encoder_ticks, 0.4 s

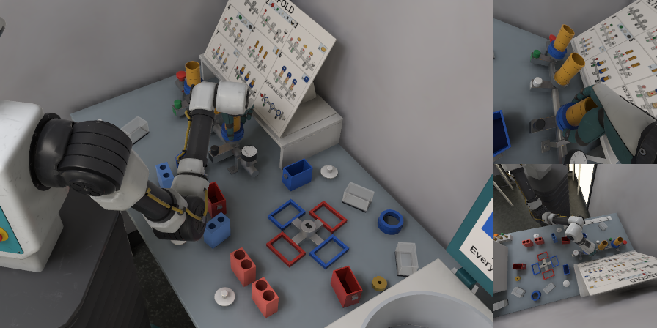R joints 17 14 97 17 -77 -3, 526 -302 111, -1 0 -100, 100 9 -1, 53, tips 15 13 124, 22 81 125, 4 81 125, -12 75 122, -27 77 109. Torso joints 424. Base. Camera -555 -525 1186, 66 11 -74, 17 -99 0
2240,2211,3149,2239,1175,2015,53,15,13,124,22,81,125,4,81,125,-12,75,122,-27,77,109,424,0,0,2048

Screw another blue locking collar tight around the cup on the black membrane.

2282,2044,3046,1740,1117,2559,38,16,31,122,21,69,124,4,72,123,-12,75,122,-27,77,109,424,0,0,2048
